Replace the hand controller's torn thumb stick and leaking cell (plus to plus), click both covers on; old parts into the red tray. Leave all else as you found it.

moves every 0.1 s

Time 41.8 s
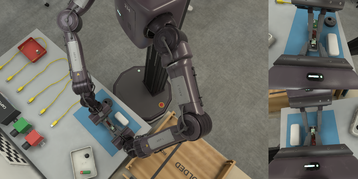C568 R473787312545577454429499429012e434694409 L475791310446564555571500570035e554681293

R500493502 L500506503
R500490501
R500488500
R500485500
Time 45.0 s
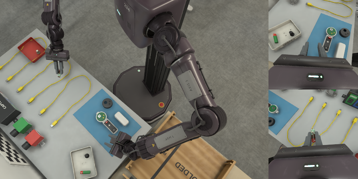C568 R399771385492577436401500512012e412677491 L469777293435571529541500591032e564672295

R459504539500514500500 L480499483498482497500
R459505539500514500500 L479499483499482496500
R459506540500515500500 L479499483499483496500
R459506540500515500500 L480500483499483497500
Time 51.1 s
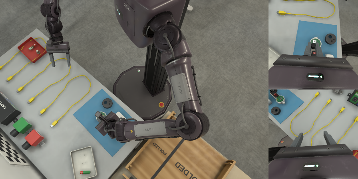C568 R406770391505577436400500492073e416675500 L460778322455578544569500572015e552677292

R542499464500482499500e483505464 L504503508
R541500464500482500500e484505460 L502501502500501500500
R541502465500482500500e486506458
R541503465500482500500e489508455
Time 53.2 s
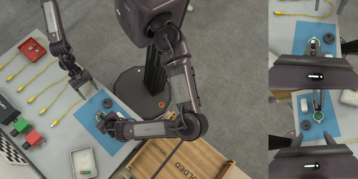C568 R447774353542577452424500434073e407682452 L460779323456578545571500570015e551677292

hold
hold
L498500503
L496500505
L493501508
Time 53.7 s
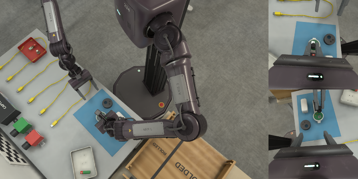C568 R447774353542577452424500435073e407682452 L459779324456578545571500570015e550678291

L492502510
L493502509
L495502507
L498503504
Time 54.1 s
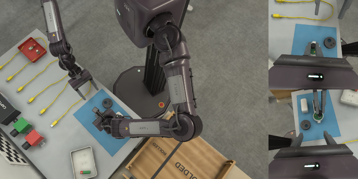C568 R446774353542577452424500435073e407682452 L456780328456578545571500570015e547679291

L500504502
L501507501
L501509501
L500507501
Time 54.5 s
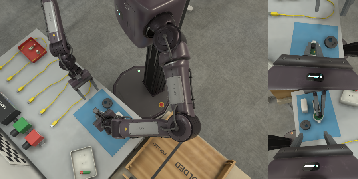C568 R447774353542577452424500435073e407682452 L456784328456578545571500570015e546681292

L500504501
hold
L501499502
hold
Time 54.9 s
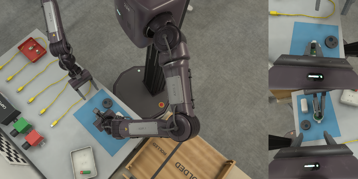C568 R447774353542577452424500434073e407682452 L456784328456578545571500570015e545681292

hold
hold
L500498501499500500512
hold
L500499501500500500500
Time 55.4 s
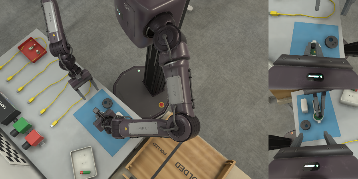C568 R447774353542577452424500435073e407682452 L456784328456578544571500570015e545681292

hold
hold
hold
L502497500
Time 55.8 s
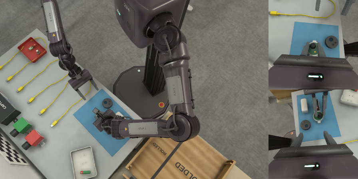C568 R447774353542577452424500435073e407682452 L456784328456578544571500570027e545681292

L504493498
L507487494
L510481490500499500500
L510480482500497500496
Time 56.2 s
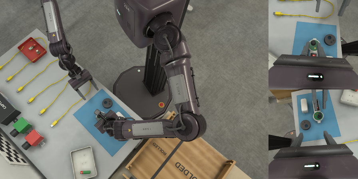C568 R447774353542577452424500434073e407682452 L459778323455578544570500571027e550678292

L506483473500493500500
L500487463500489501500
L495493455500485500500
L491497451500482500500
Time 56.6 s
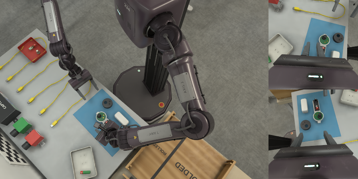C568 R447774353542577452424500435073e407682452 L458774305448578535555500583023e555674292

L491500449500482501500
L491502449500482501500
L491503449500481500500e488503497
L491505450499481500500
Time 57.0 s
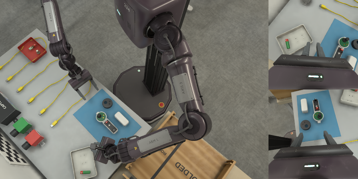C568 R447774353542577452424500435073e407682452 L453775282440577519529499596023e553675292

L491505449499482501500
L492507452500483501500
L493509456499484500500
L493510465499486500500
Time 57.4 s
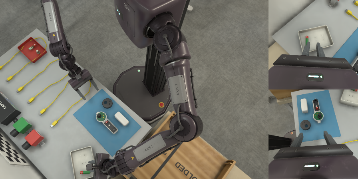C568 R447774353542577452424500435073e407682452 L449779261436577503504500600023e547679291

L496510477499491500500
L499506488499495500500
L500501496
hold
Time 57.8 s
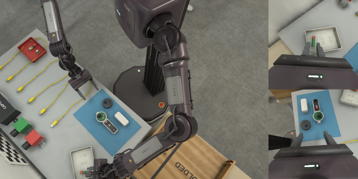C568 R447774353542577452424500435073e407682452 L448782255436577498498500600023e544682291

hold
hold
L498502502500499500500
L495506503
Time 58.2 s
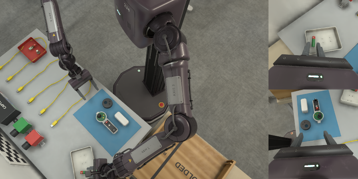C568 R447774353542577452424500435073e407682452 L447783256436577498497500600023e543682292

L491511503500499501500
L487514502500499501500
L487514501
L489513501
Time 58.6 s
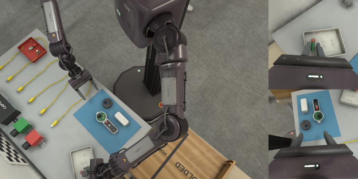C568 R446774353542577452424500435073e407682452 L442789256436576497496500600023e537687293

L493509501
L496504501
hold
L500499502
L500499502500500500477
